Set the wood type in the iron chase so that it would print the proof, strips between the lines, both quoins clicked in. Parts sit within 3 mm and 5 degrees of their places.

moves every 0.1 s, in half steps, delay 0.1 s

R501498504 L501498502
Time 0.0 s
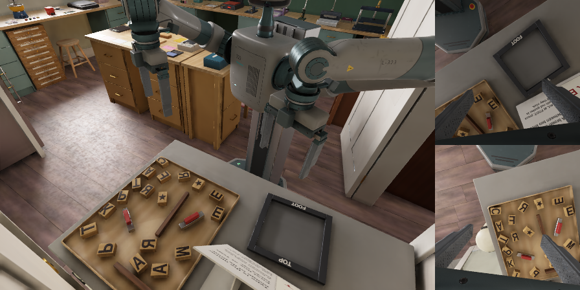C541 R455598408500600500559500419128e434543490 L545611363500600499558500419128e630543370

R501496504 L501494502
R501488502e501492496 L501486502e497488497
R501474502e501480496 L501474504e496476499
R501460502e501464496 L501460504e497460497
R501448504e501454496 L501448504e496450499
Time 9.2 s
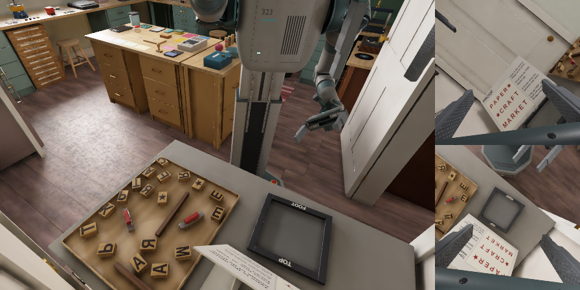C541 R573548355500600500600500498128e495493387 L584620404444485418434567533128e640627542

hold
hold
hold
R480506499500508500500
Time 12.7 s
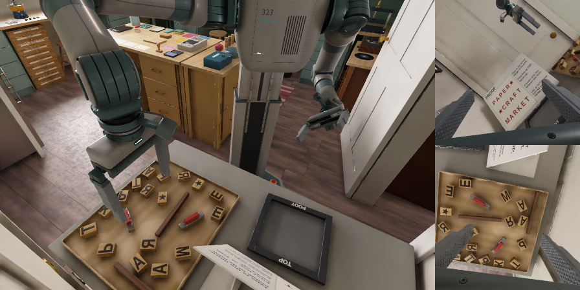C541 R462607331500600500452500412128e422521404 L586620404446485417433568531128e639627544

hold
hold
hold
R508510517500500500460
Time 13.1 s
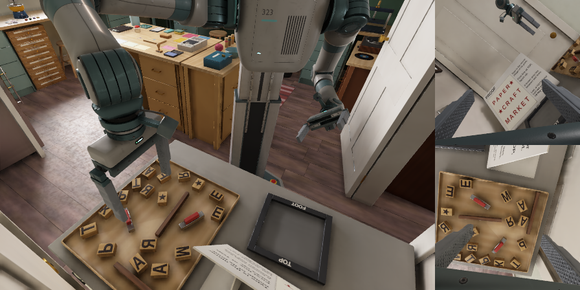C541 R463607331500600500452500412128e422521404 L586620405446485417433568531128e639627544

R515526535500498500460
R528552567500498500460
R537572593500498500468e473520522
R544588613e470524525
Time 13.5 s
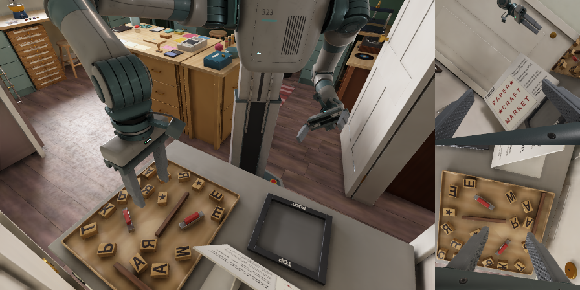C541 R465612337500600500452500412057e420522405 L586620404446485417433568531128e639627544

R548598623e476530519
R553606628500498500500e475548516
R554612630e478570511
R552622630
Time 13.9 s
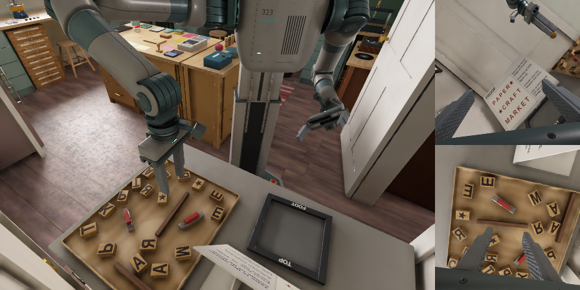C541 R473629357499600499453499412056e415527409 L586620405446485417433568531128e639627544

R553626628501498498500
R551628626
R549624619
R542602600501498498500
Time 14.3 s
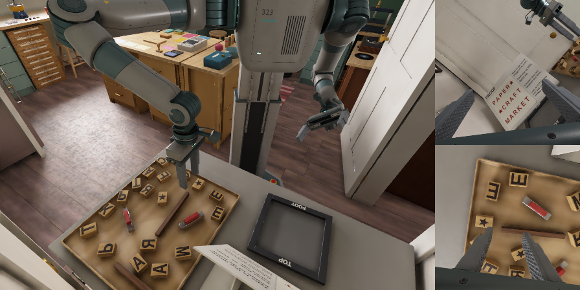C541 R481650377499600499454499411056e414540409 L586620405446485417433568531128e639627544

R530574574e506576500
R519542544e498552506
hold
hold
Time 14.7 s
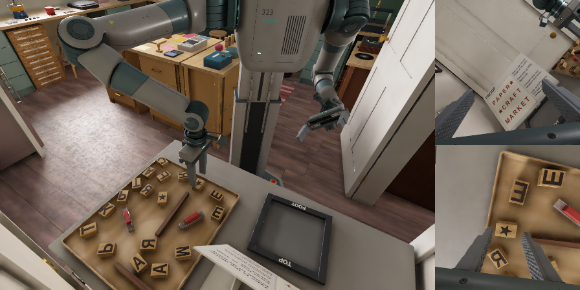C541 R485662389500600500455500411056e415552408 L586620405446485417433568531128e639627544

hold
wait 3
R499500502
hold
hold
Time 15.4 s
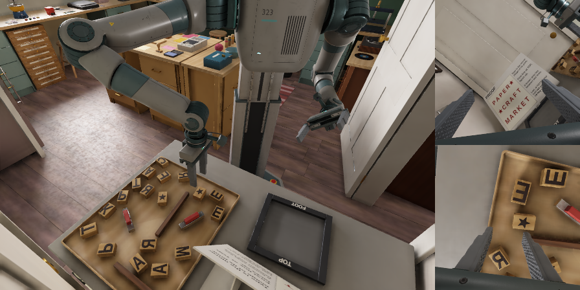C541 R486662389500600500455500411056e414553409 L586620405446485417433568531128e639627544

hold
R502498492500498500500
R505498481
R507498465500494500500
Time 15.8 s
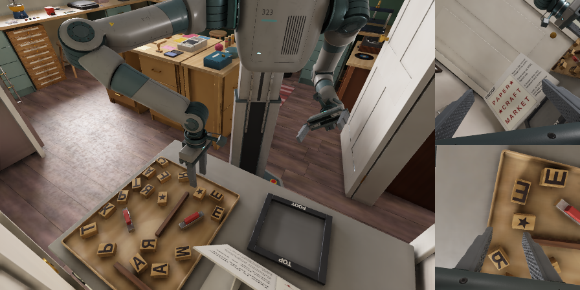C541 R485663389500600500455500411056e414553409 L586620405446485417433568531128e639627544

R510498455500494500500
R507498456499492502500
R507500465
R506508479500496500500
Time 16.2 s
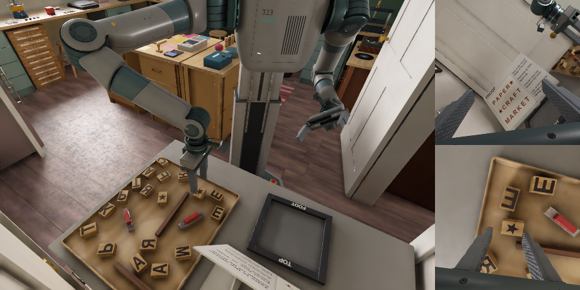C541 R487663382500600500458500409056e417553406 L586620404446485417433568531128e639627544

R503520490500498500500
R501534498
R500542500e513524491
R501534502e510518492
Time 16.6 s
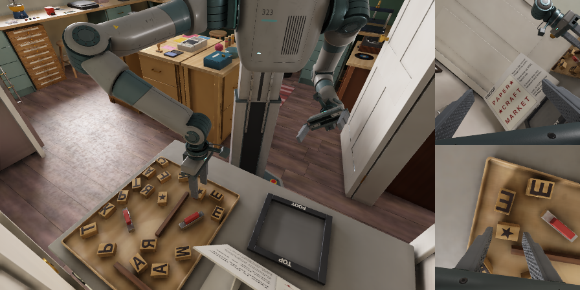C541 R487667380500600500459500409056e419555404 L586620405446485417433568531128e639627544

Re508508494
R501506502
hold
hold
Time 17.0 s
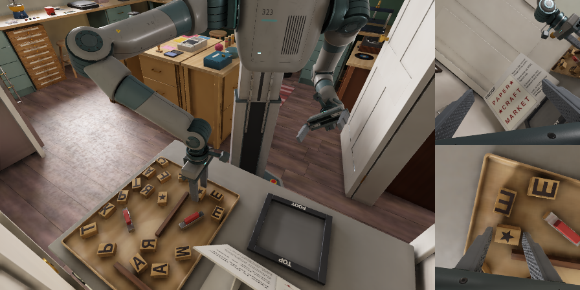C541 R487670380500600500459500409056e420557403 L586620405446485417433568531128e639627544

R502498501500500500481
hold
hold
hold
R501494502
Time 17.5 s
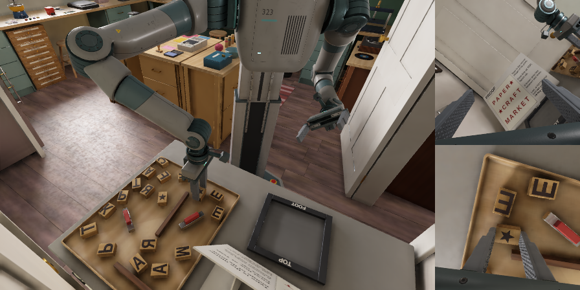C541 R487670380500600500459500409044e420557403 L586620405446485417433568531128e639627544

R501480502
R502462501500500500490
R517446490
R535438476
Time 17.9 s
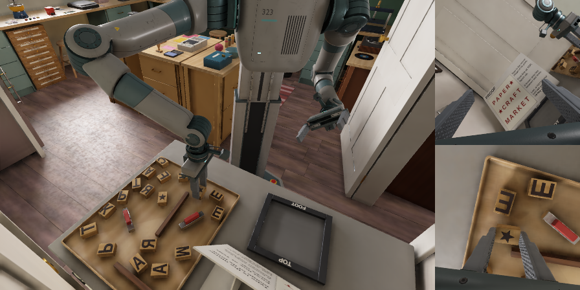C541 R487667379500600500459500409044e420555403 L586620405446485417433568531128e639627544

R566438454
R594448434e579472428
R615464419
R630478410500502500500
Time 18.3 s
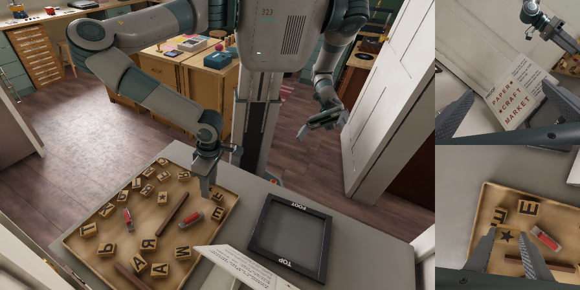C541 R498658372500600501459500409044e425551397 L586620405446485417433568531128e639627544

R634488408498502499500
R634494408
R634500408
R634506408e644520441
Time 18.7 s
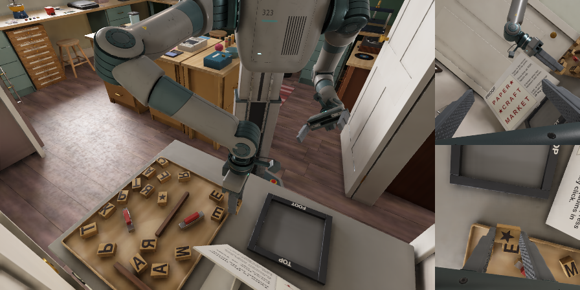C541 R519656356499600501459501409044e446551384 L586620404446485417433568531128e639627544

R635514406
R633518405
R630524408498502499500
R620524414
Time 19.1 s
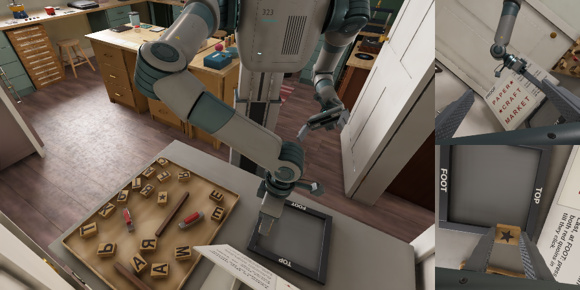C541 R541659341499600501458501409044e469555375 L586620404446485417433568531128e639627544

R599520431
R572514449
R541508470
hold
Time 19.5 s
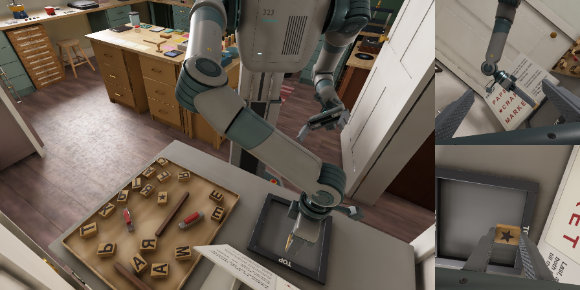C541 R558662330499600501458501409044e491562373 L586620404446485417433567531128e639627544

hold
hold
hold
hold
hold
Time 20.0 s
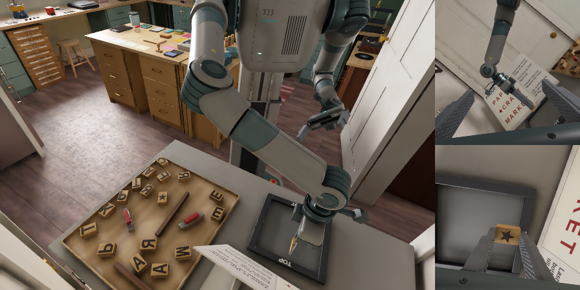C541 R559662328500600500458500409044e494563373 L586620405446485417433568531128e639627544

hold
R495498503
hold
hold
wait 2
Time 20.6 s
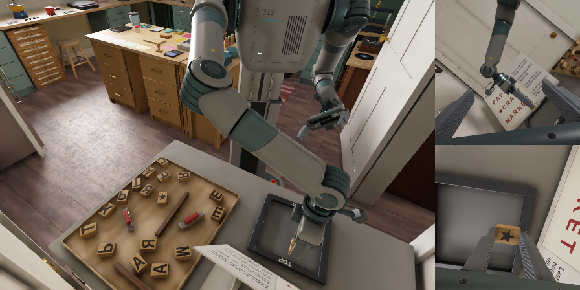C541 R559662328500600500458500409044e494563373 L586620405446485417433568531128e639627544

R497496503
R497498505498500499500
R495516505
R497534505
R497542503
R499538502
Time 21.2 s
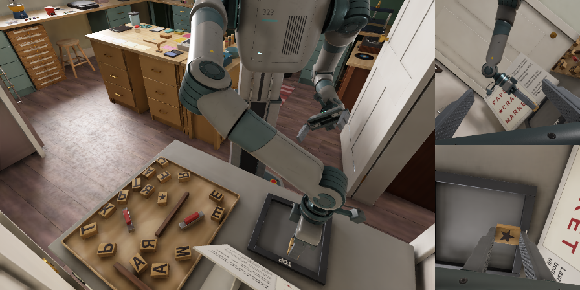C541 R558665329500600500458500409044e494564373 L586620405446485417433568531128e639627544

R497524497
R495514495
hold
hold
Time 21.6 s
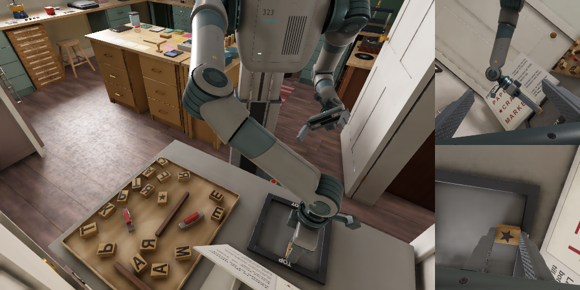C541 R558670328500600500458500409044e495568374 L586620404446485417433568531128e639627544

R498498499
hold
hold
R498498501500500500512
hold
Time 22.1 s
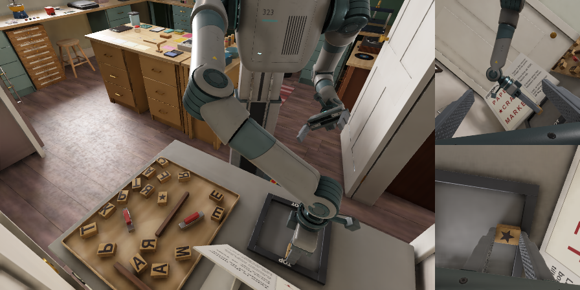C541 R558670328500600500458500409044e495568374 L586620405446485417433568531128e639627544

hold
hold
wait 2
R499494502
R499480502
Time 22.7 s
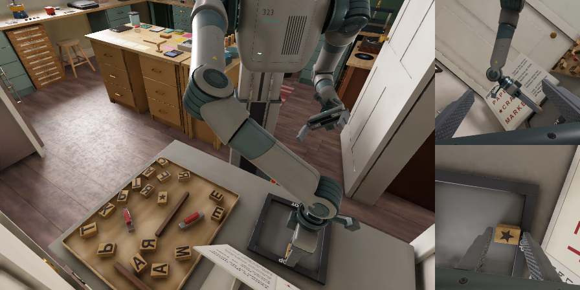C541 R558670328500600500458500409056e495568374 L586620405446485417433568531128e639627544

R497462503
R482446504500508500500
R463440507500516500500
R435444510500528500500
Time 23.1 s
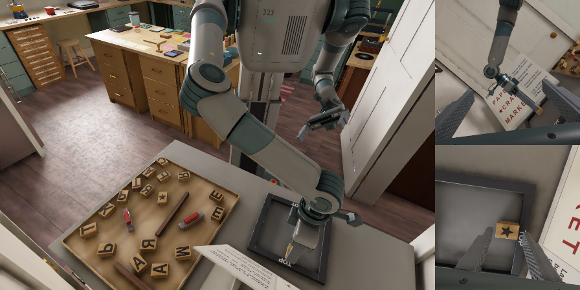C541 R557665328500600500456500410056e493565374 L586620404446485417433567531128e639627544

R410454517500538500500
R392468523500546500500
R386480532501550498500e388470516
R384490537501550498500
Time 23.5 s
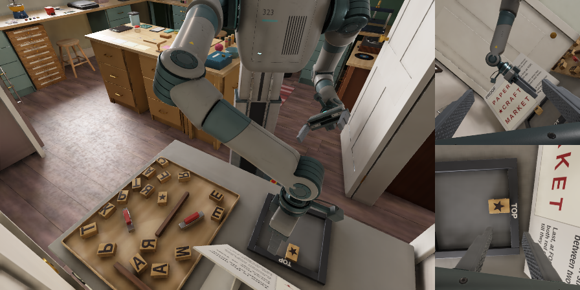C541 R543658330500600499438499422056e479558374 L586620405446485417433568531128e639627544

R385494542501548498500
R385498544502546501500
R385498542502544501500
R384498539502542501500
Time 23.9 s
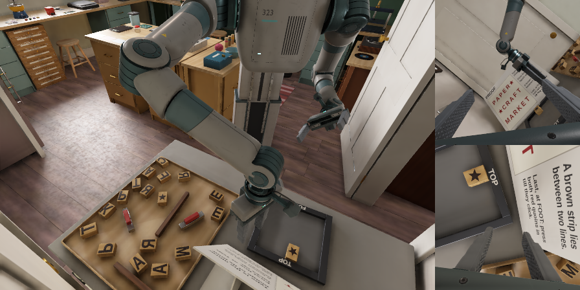C541 R524657337500600499419500441056e460554378 L586620405446485417433568531128e639627544

R382498537500540500500
R380498532500538500500e407486547
R375500525500536500500
R370502515502534501500
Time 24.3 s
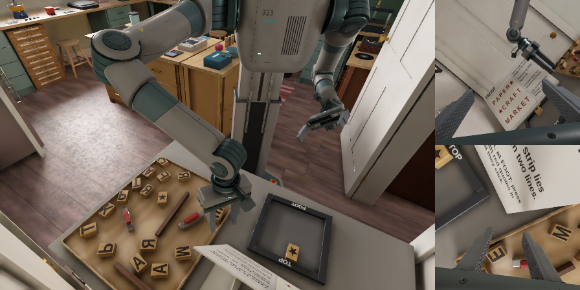C541 R504657342500600499408500461056e443553385 L586620405446485417433568531128e639627544

R366506506502532501500
R358514491502530501500
R350522479500528500500
R344526465500526500500e454514540
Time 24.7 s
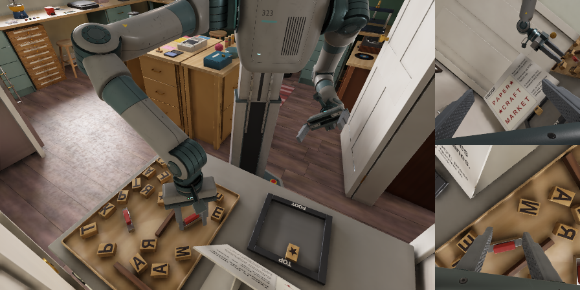C541 R482659342500600500402500479056e429552394 L586620405446485417433568531128e640628544

R346526455500522500500
R369522455499518502500
R399516461499512502500
R441506474
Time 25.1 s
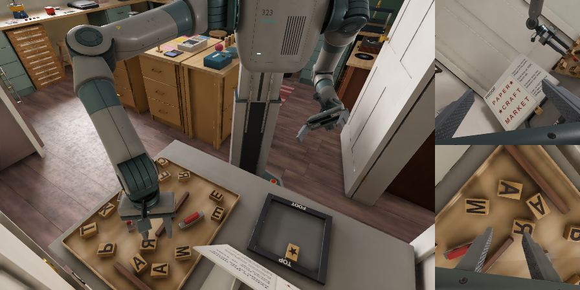C541 R458663334501600500400501491056e423555400 L586620405446485417433568531128e639627544

hold
R493498496498502501500
hold
hold
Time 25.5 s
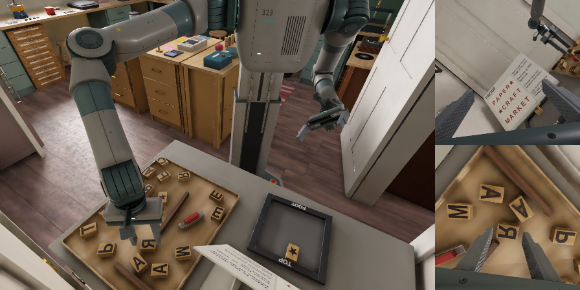C541 R453664332500600500400500493056e422556401 L586620405446485417433568531128e639627544

hold
R501504502
R501510502
R501526502
R501536502
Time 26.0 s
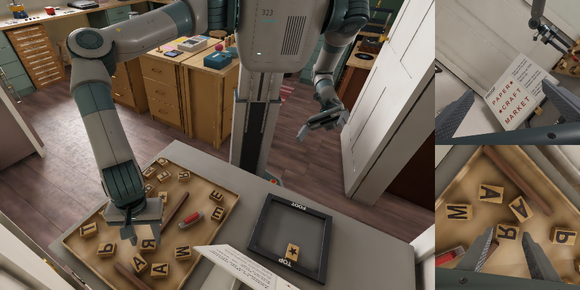C541 R452665332500600500400500493056e422557401 L586620405446485417433568531128e639627544

R503532503
R501518502499500502500
hold
R501498502
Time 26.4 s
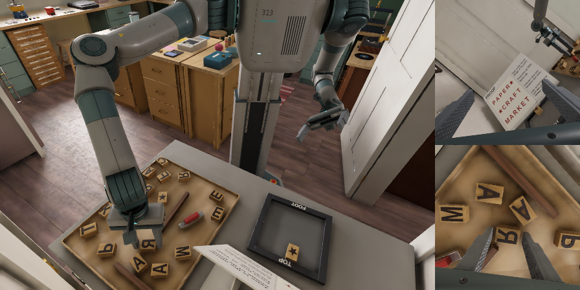C541 R453670332500600500400500493056e424560400 L586620404446485417433568531128e639627544

hold
hold
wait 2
R504496501
hold
